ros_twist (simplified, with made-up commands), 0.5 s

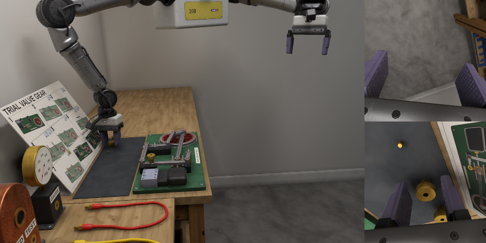R 67 -481 31, 0 0 -100, -77 -63 0, 42. L 573 6 344, 2 -15 -99, -94 -35 3, 94. Base. Camera 1132 -890 450, -78 55 -31, 59 80 -6

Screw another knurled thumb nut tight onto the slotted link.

right_twist: {linear: {x: 0.000, y: 0.000, z: 0.000}, angular: {x: 0.00, y: -0.01, z: 0.00}}
right_gripper: {position: 0.000}
left_twist: {linear: {x: 0.000, y: 0.000, z: 0.000}, angular: {x: 0.00, y: 0.00, z: 0.00}}
left_gripper: {position: 0.094}
cmd_vel: {linear: {x: 0.000, y: 0.000}, angular: {z: 0.000}}
